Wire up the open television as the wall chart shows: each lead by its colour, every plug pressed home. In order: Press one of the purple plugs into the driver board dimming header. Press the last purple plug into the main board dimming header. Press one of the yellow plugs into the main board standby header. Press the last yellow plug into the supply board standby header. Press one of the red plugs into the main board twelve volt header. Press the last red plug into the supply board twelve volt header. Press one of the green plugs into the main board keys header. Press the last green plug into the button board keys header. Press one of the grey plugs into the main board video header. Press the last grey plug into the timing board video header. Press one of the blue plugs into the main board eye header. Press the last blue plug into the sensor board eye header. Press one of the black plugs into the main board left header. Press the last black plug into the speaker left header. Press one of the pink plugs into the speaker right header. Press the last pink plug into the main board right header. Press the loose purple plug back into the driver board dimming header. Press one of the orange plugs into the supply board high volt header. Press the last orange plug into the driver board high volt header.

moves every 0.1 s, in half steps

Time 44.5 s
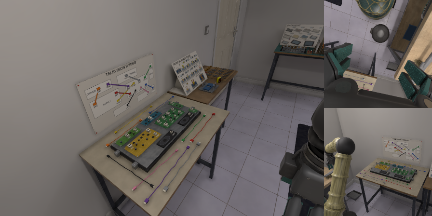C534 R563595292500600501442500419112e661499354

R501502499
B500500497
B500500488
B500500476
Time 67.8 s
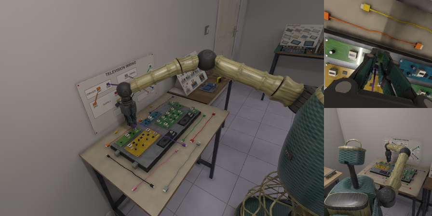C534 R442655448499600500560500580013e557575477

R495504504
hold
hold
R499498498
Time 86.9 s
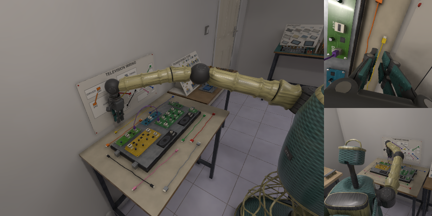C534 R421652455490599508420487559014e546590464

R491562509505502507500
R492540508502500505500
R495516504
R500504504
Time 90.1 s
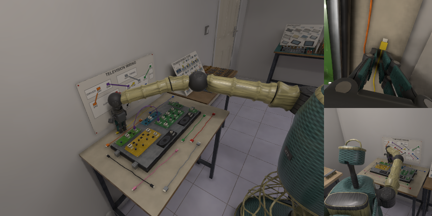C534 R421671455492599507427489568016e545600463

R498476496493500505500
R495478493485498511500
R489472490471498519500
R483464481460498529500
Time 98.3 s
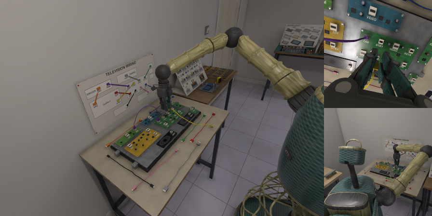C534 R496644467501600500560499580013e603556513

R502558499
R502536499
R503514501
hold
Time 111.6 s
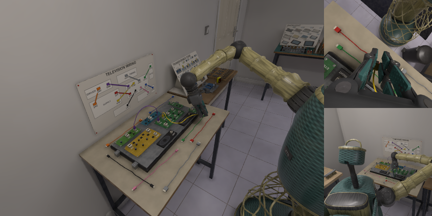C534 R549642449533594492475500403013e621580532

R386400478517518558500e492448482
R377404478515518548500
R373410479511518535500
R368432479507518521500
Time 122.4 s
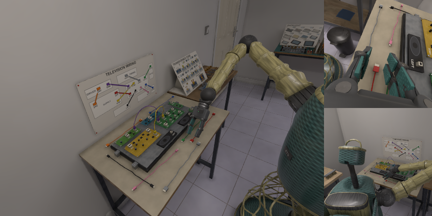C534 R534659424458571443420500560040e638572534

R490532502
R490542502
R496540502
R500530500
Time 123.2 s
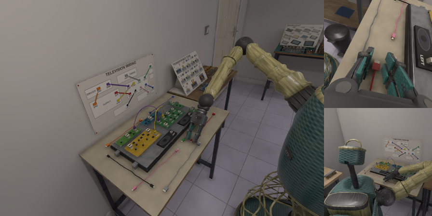C534 R532669424458570443420500559031e632574533

R499504498
R500504500
R500502500500500500500
R500500500500500500484
hold
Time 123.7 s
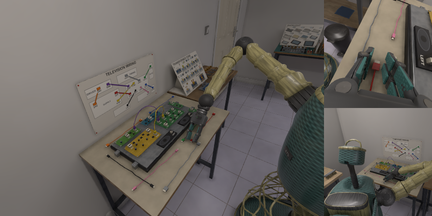C534 R532669424457570443420499559029e632574533

hold
hold
R499498498
R500488500500500500497
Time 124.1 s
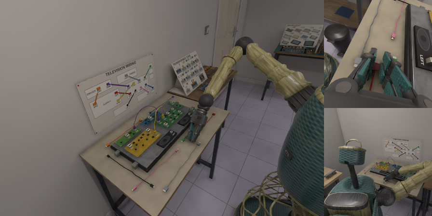C534 R532669424458570443420500559018e632574533

R503474503501500497491
R512450512508500492491
R519428524517500488491
R529410535527500482500
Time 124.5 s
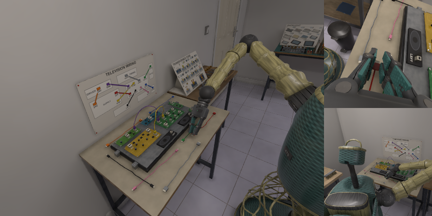C534 R535657429462577449420500560017e639571534

R536404543534498474500
R547402558537498470500
R559400575539498470500
R569398588541500469500
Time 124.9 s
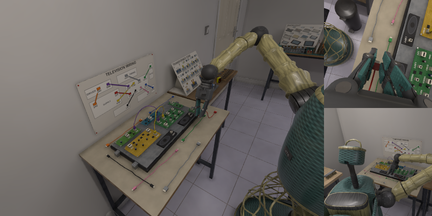C534 R547635443480594473419500559017e650560532

R572396595543504468500
R570396598536510469500e549486496
R565394603530518474500e536550523
R552396597520528480500e522582534
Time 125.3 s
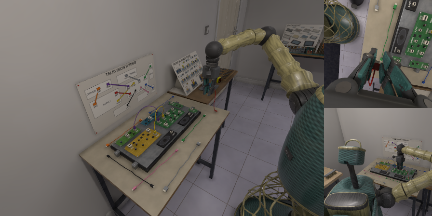C534 R562612465496600496426500568017e662561533

R533396586510536489500e511568526
R508406553506542493500e501516506
R486420517505544496500
R460446483504544498500
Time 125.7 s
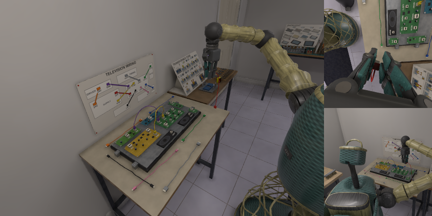C534 R562593475500600499451500587017e663566535

R440470454502544499500
R433488442502544499500
R432496445501542502500
R440506454499540503500
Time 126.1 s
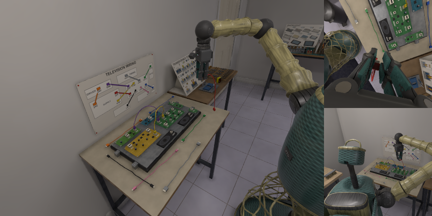C534 R548591463500600501481499598017e651549526

R448516462499538503500
R456536460499532503500
R463560462499522503500
R463576466498512501500
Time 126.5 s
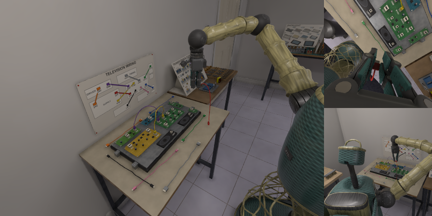C534 R539600454500600500502500600017e641542520

R453582468
R428574466500506500500e421498476
R403558468501514502500
R386564480501536502500
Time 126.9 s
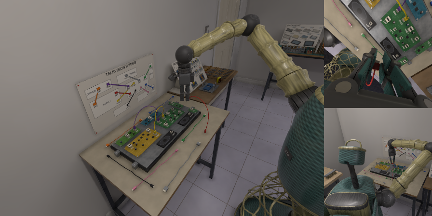C534 R521615448501600500512500599017e623540514

R383582497501564502500
R400606507502570504500
R428622510500562504507
R459618505500542504500
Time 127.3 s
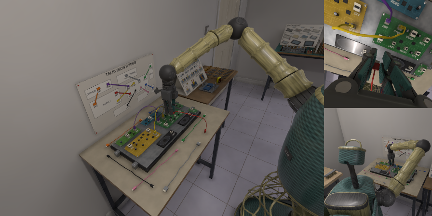C534 R503635449501600500552499585017e603542504

R481600502500520504500
R496572500501506502500
R502544499
R502522499
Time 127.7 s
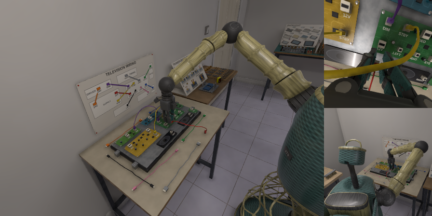C534 R500652449500600500560500580017e596546502

hold
R501500502
hold
hold
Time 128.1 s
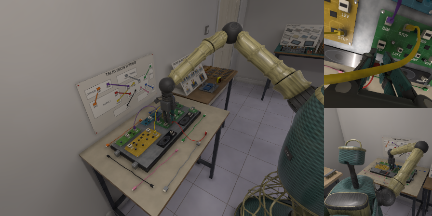C534 R500653449500600500560500580017e596547503

hold
hold
R492510506
R482522514
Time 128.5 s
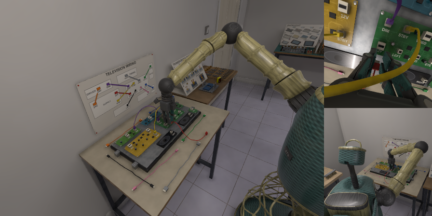C534 R499654450500600500560500580017e596547503

R479526516
R480522513
R487516510
R492510506
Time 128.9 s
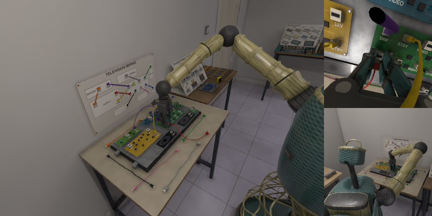C534 R495659453500600500560500580017e592551503

R493500505
R492494506
R492492506
R490492507501500502500
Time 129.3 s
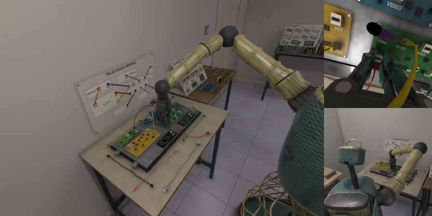C534 R494658454500600500560500580018e592551503

R490494507
R492498506
hold
R496500502
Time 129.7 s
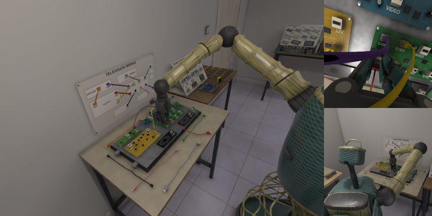C534 R493657455500600500560500580018e592552503

hold
hold
hold
R495500504
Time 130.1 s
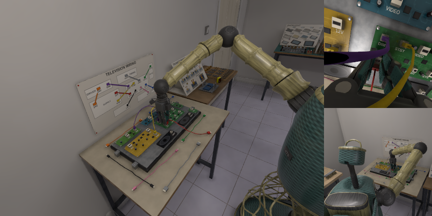C534 R493657455500600500560500580017e592552502

R493498505501500502490
R495490504
R496482502
R492482506
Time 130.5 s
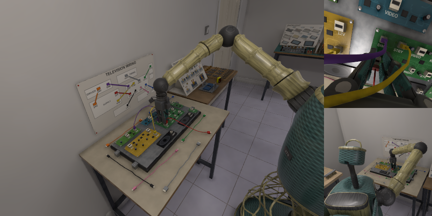C534 R492655455499600500560500580017e592551502

R489492509
R490502507
R495504502
R498502501
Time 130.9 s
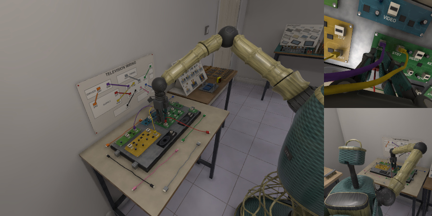C534 R490655457500600500560500580017e591552502

hold
hold
hold
R500506500503500497500
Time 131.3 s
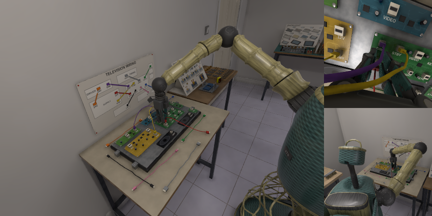C534 R490655457500600500560500580017e591552502

R501514497505500496500
R501520497498500501500
R503520501492500506500
R503520501495500504500
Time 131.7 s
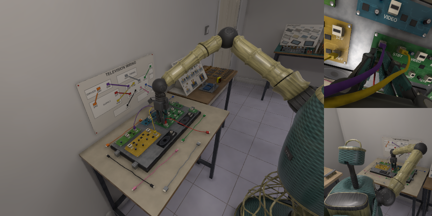C534 R490657457499600499560502580017e591553503

R501518497502500499500
R500512496505500498500
R501512497
R502512499
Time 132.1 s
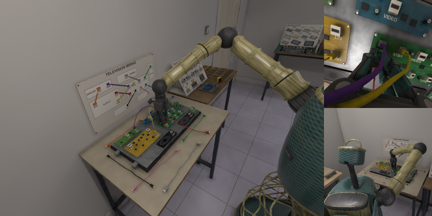C534 R490658457500600500560500580017e590553502

R501512497
R501510497
R501504497
R501498497
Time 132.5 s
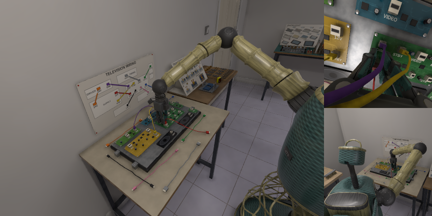C534 R490658457500600500560500580017e590553502

hold
R501496497
R502496499
hold
R502498499499500498510
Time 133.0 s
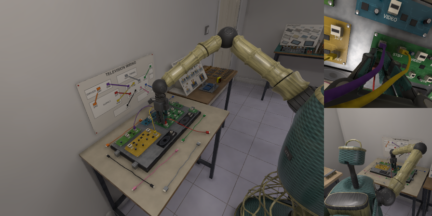C534 R490658457499600500560500580017e591553502

hold
hold
hold
R500498500
R499490498
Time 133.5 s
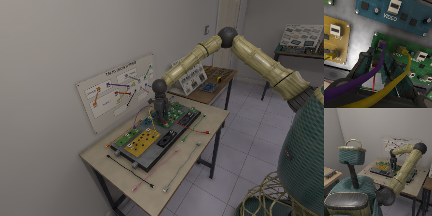C534 R490658457500600500560500580027e591553502

R502478499
R516458497
R533438494
R546416491
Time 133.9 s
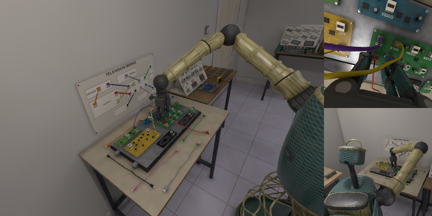C534 R493649457500600500560500580027e596549504

R552400490500496500513
R537396490500484500500
R521402488499468498500
R515422485499446498500
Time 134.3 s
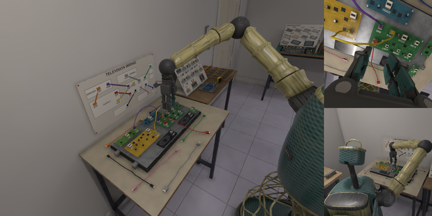C534 R502627455499600500549501587040e607541506

R521442478499426498500
R532462473499412498500
R537478470500406500500
R541492469500406500500
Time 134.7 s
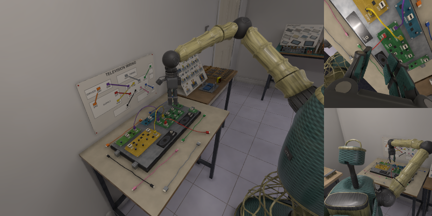C534 R508618449499600500488500599040e611543510

R545498469499406498500
R551500471499406498500
R554500474498406501500
R558500477497406499500e521534532
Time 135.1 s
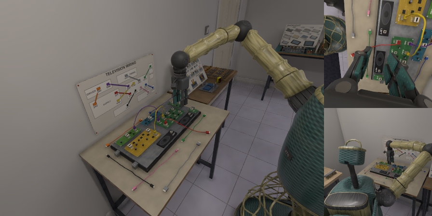C534 R519618443499600500425499567040e616548516

R557500479499406498500e519534529
R557500481499404498500e522530525
R562500486499406498500e526532528
R561498490499406498500
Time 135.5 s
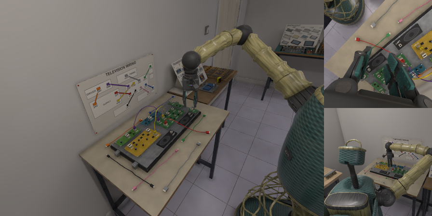C534 R532618440500600500400500500040e621556522

R560498493499406498500
R557500497499406498500
R557500501497406499500
R556506504497406499500
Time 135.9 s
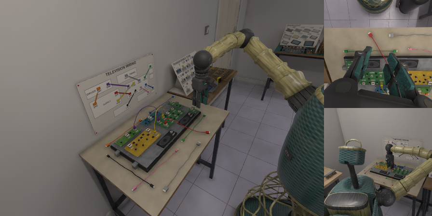C534 R545618439500600500425500434040e628562528

R553516505499406498500
R547536503497416493500
R543554503495430483500
R538574501492454466500
